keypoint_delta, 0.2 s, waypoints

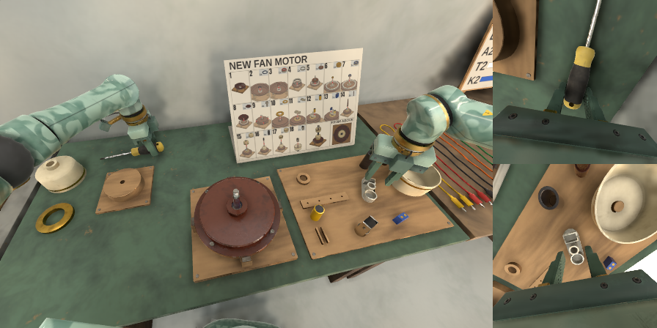R 351 431 313, 0 100 1, 92 0 -39, 39. L -311 487 479, 6 100 1, -23 0 97, 33. Base. Head 6 50. Camera 495, 0 77 64, 100 0 0

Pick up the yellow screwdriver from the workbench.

R500500500 L500500501501501494499501503 B500500500 E500500
